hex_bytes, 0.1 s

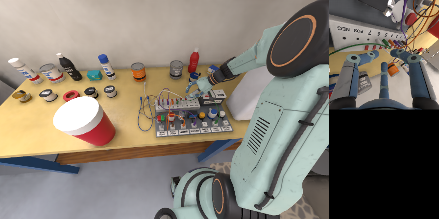R 150 499 463, -60 80 10, -79 -60 6, 30, tips 0 -22 146, 22 13 147, -19 11 147. Base. Head -5 55. Camera 639, 0 82 57, 100 0 0

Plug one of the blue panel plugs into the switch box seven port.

7EE8D177290680D6F4CD58008008007F47F57FF800800800800800800800800
